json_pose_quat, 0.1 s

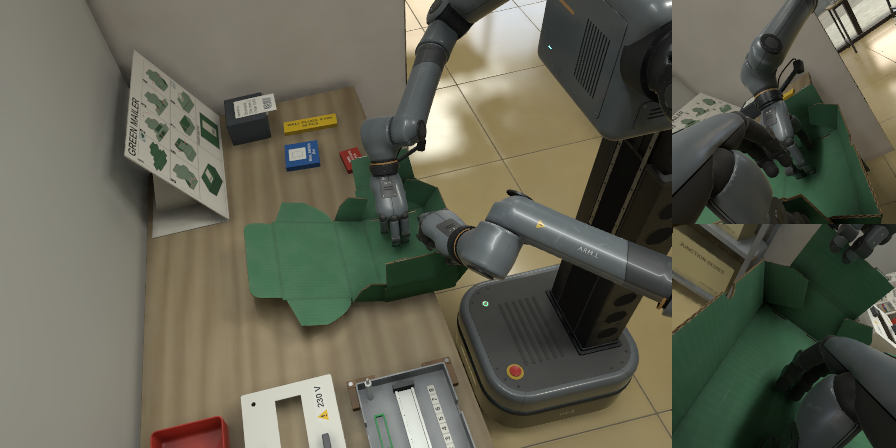R 434 -41 819, 0 1 -100, 12 99 1, 48, tips 17 14 123, 26 79 125, 6 79 124, -13 41 67. L 388 121 941, 6 -25 -97, -27 93 -25, 48, tips 16 -15 124, 26 -79 124, 6 -79 124, -13 -40 67. Base. Camera 607 727 1776, -3 -65 -76, -98 18 -12
{"right": {"position": [0.434, -0.041, 0.819], "rotation": [0.001, 0.059, 0.998, 0.003], "gripper": 0.048, "thumb": [0.017, 0.014, 0.123], "index": [0.026, 0.079, 0.125], "middle": [0.006, 0.079, 0.124], "ring": [-0.013, 0.041, 0.067]}, "left": {"position": [0.388, 0.121, 0.941], "rotation": [0.014, -0.141, 0.982, -0.127], "gripper": 0.048, "thumb": [0.016, -0.015, 0.124], "index": [0.026, -0.079, 0.124], "middle": [0.006, -0.079, 0.124], "ring": [-0.013, -0.040, 0.067]}, "base": [0.000, 0.000, 0.000]}

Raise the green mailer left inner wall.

{"right": {"position": [0.432, -0.042, 0.807], "rotation": [-0.002, 0.058, 0.998, 0.010], "gripper": 0.033, "thumb": [0.017, 0.020, 0.123], "index": [0.027, 0.079, 0.125]}, "left": {"position": [0.391, 0.079, 0.939], "rotation": [0.006, -0.123, 0.988, -0.098], "gripper": 0.046, "thumb": [0.016, -0.016, 0.123], "index": [0.027, -0.079, 0.124], "middle": [0.006, -0.078, 0.124], "ring": [-0.013, -0.040, 0.066]}}
